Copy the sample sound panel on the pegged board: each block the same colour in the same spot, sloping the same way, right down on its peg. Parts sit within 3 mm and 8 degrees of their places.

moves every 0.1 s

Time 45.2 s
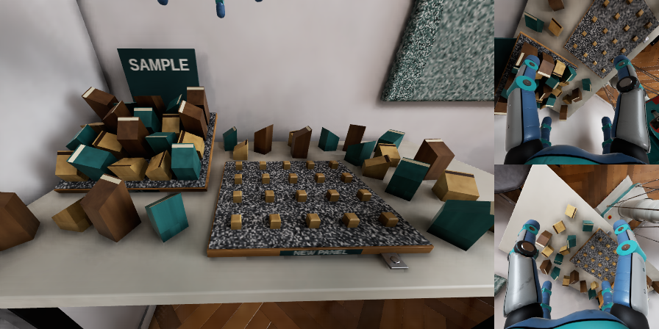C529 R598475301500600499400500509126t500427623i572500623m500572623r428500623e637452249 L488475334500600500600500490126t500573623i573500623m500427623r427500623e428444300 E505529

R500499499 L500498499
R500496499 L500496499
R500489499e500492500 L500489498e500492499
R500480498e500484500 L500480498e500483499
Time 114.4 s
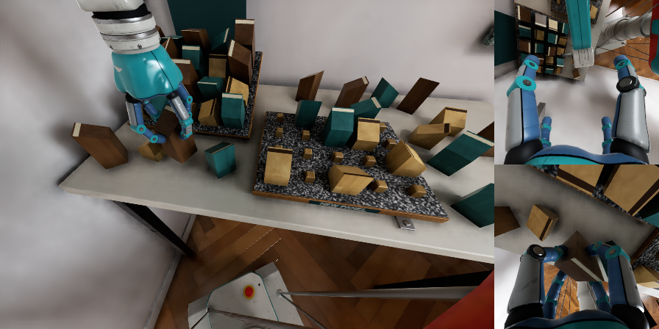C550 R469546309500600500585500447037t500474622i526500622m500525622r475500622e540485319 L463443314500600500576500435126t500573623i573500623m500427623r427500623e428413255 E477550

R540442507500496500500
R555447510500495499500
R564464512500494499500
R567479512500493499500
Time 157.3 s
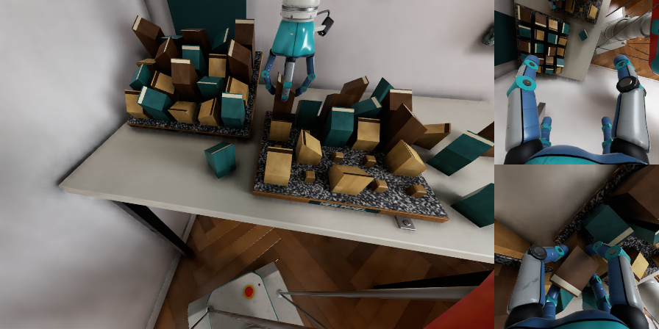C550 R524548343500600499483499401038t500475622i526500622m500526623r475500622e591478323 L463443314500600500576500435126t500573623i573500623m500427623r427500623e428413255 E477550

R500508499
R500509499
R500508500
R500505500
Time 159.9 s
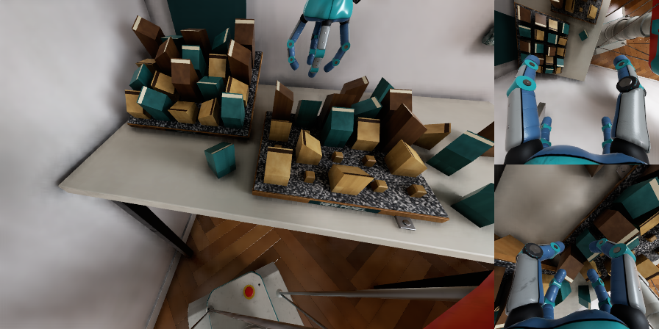C550 R537536347500600500482500402052t500467623i533500623m500533623r467500623e602471320 L463443314500600500576500435126t500573623i573500623m500427623r427500623e428413255 E477550

Rt500481504i529500502m500519504r474500502
Rt500470502i545500496m500531502r449500493
Rt500467498i552500486m500534498r451500489
Ri539500484r465500487
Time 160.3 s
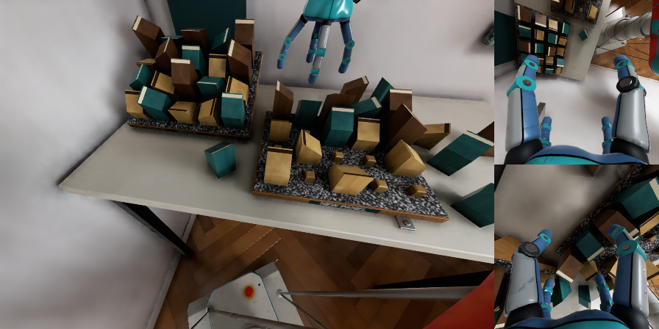C550 R537536347500600500482500402106t500440626i573500622m500559627r425500622e602471320 L463443314500600500576500435126t500573623i573500623m500427623r427500623e428413255 E477550

Rt500488497i518500490r485500492
Ri509500493r493500495
Rr495500496
R501499499t500504500m500496500r493500494
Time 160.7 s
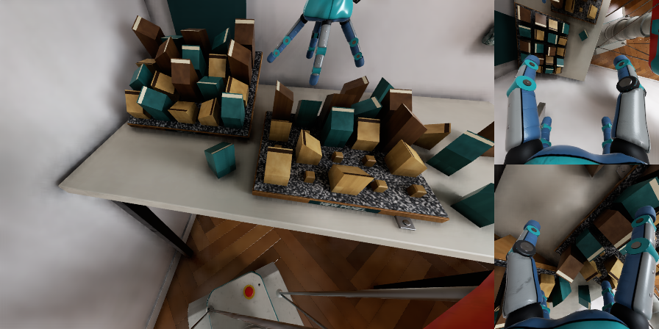C550 R537536347500600500482500402126t500428623i595500610m500572623r409500613e602471320 L463443314500600500576500435126t500573623i573500623m500427623r427500623e428413255 E477550

R503499500t500513500m500488500
R507499502500501500500
R514499504t500510499m500490499
R520499506501501500500t500506499m500490499
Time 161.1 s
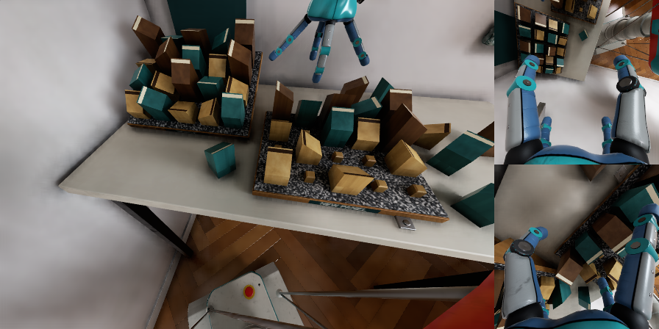C550 R540536348500600499481499402106t500441623i596500609m500560623r406500611e604470319 L463443314500600500576500435126t500573623i573500623m500427623r427500623e428413255 E477550

R523498507t500505500m500489500
R523498508500501501500t500505500m500488500
R524499508t500506500m500487500
R524499508500502500500t500507500m500488500
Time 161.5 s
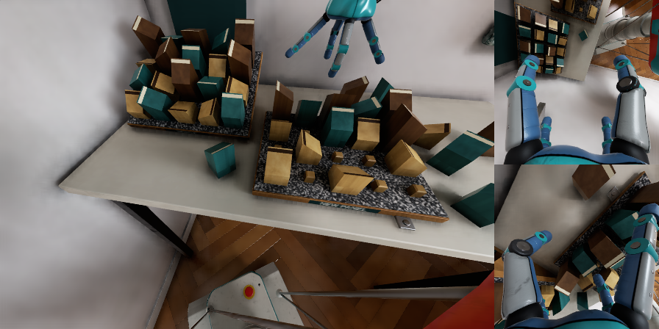C550 R550536352500600500479500402087t500447623i596500609m500547623r406500610e611469315 L463443314500600500576500435126t500573623i573500623m500427623r427500623e428413255 E477550

R524500507t500508500m500488500
R524502507t500508500m500490500
R524504508500501500500t500508500m500495500
R523506508t500508500m500496500
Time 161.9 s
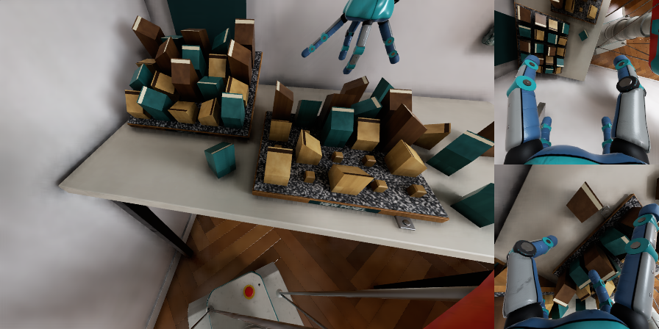C550 R560537356500600500478500403066t500456623i596500609m500536623r406500610e615468312 L463443314500600500576500435126t500573623i573500623m500427623r427500623e428413255 E477550

R524508508500501500500t500502500
R524508507500501500500t500508499i499500501m500485497r499500499
R524508507500502500500t500503500i500500499m500499500r498500498
R523508508t500505500
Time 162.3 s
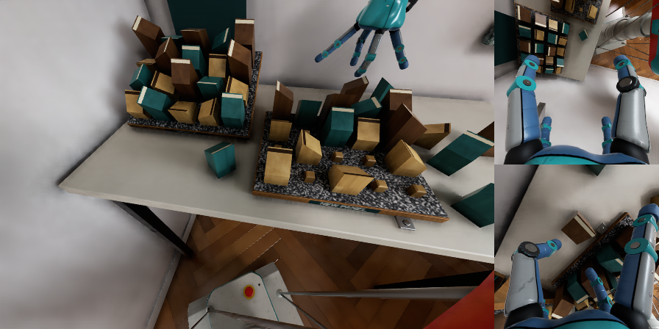C550 R570541359500600500476500403051t500463623i595500609m500528622r406500610e619468309 L463443314500600500576500435126t500573623i573500623m500427623r427500623e428413255 E477550

R520508507t500503500m500501500
R514507505t500503500m500503500r497500497
R508505502i502500498m500502500
R504504500i502500498
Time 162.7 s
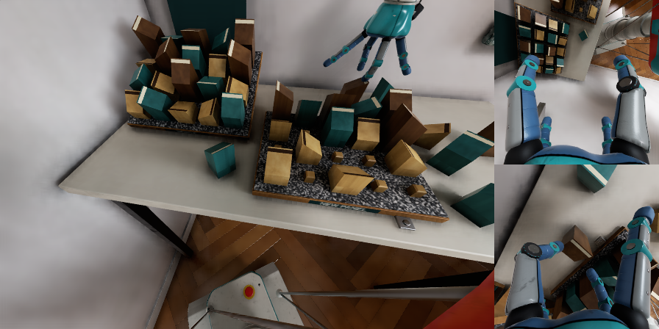C550 R576545362500600500475500403052t500466623i593500612m500532623r406500610e620469308 L463443314500600500576500435126t500573623i573500623m500427623r427500623e428413255 E477550

Ri502500498
R500500499i502500498
Ri502500498
R500500499500501500500i502500498
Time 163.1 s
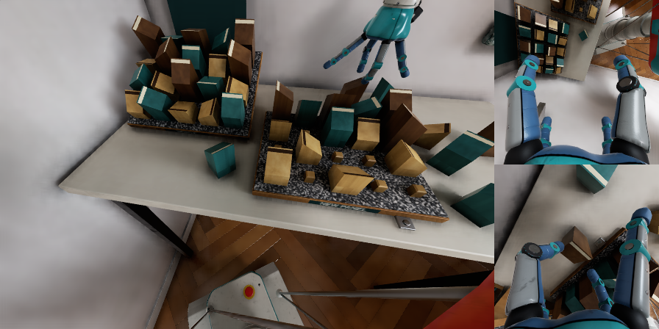C550 R577546362500600500475500403053t500467623i591500613m500533623r406500610e620469308 L463443314500600500576500435126t500573623i573500623m500427623r427500623e428413255 E477550

hold
hold
hold
R499504501
R499511502e495504504
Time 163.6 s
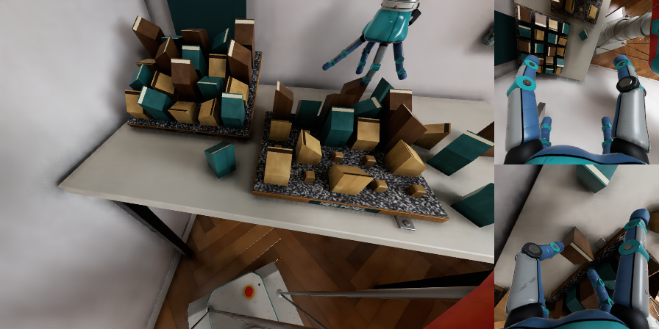C550 R576548362500600500474500403053t500467623i590500614m500533623r406500610e620470309 L463443314500600500576500435126t500573623i573500623m500427623r427500623e428413255 E477550

R499515501
R500513500
R501508499
hold
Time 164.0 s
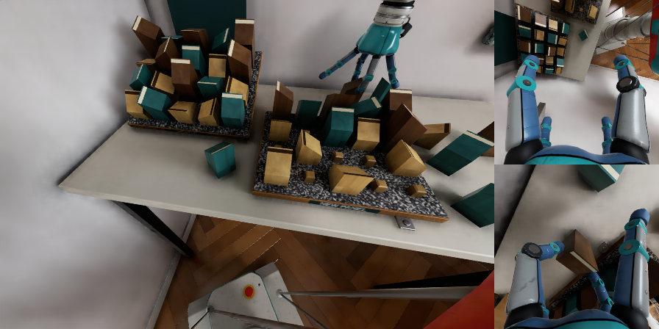C550 R576553362500600500475500403053t500467623i590500614m500533623r406500610e618472310 L463443314500600500576500435126t500573623i573500623m500427623r427500623e428413255 E477550

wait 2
R500499499t500504500i506500495m500496500r498500498
R500500499
Rt500504500i506500495m500496500
R500500500t500504500m500496500
